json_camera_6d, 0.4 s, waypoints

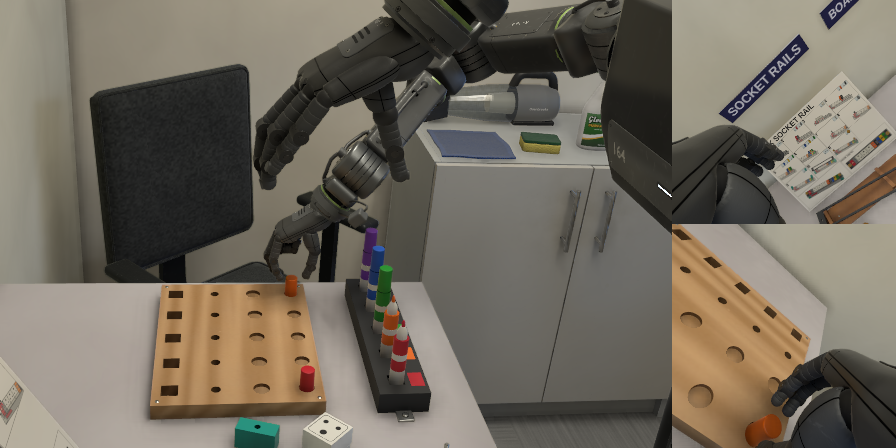R -69 77 1339, -7 90 43, -100 -3 -9, 29, tips 12 19 104, 20 60 105, 5 60 105, -8 34 56, -18 33 50. L -1 -42 622, -7 90 43, 99 1 15, 81, tips 13 10 103, 18 -89 104, 3 -90 105, -11 -90 102, -24 -88 86. Base. Camera 720, 7 -90 -43
{"right": {"position": [-0.069, 0.077, 1.339], "rotation": [0.064, 0.434, -0.899, -0.996, -0.034, -0.087], "gripper": 0.029, "thumb": [0.012, 0.019, 0.104], "index": [0.020, 0.060, 0.105], "middle": [0.005, 0.060, 0.105], "ring": [-0.008, 0.034, 0.056], "little": [-0.018, 0.033, 0.050]}, "left": {"position": [-0.001, -0.042, 0.622], "rotation": [-0.130, -0.440, 0.888, 0.989, 0.007, 0.149], "gripper": 0.081, "thumb": [0.013, 0.010, 0.103], "index": [0.018, -0.089, 0.104], "middle": [0.003, -0.090, 0.105], "ring": [-0.011, -0.090, 0.102], "little": [-0.024, -0.088, 0.086]}, "base": [0.000, 0.000, 0.000]}

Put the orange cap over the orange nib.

{"right": {"position": [-0.072, 0.093, 1.348], "rotation": [-0.049, 0.428, -0.902, -0.996, -0.090, 0.011], "gripper": 0.029, "thumb": [0.013, 0.019, 0.104], "index": [0.020, 0.060, 0.105], "middle": [0.005, 0.060, 0.105], "ring": [-0.008, 0.034, 0.056], "little": [-0.018, 0.033, 0.049]}, "left": {"position": [-0.001, -0.041, 0.622], "rotation": [-0.130, -0.441, 0.888, 0.989, 0.008, 0.149], "gripper": 0.081, "thumb": [0.013, 0.010, 0.103], "index": [0.018, -0.089, 0.104], "middle": [0.003, -0.090, 0.105], "ring": [-0.011, -0.090, 0.102], "little": [-0.024, -0.088, 0.086]}, "base": [0.000, 0.000, 0.000]}
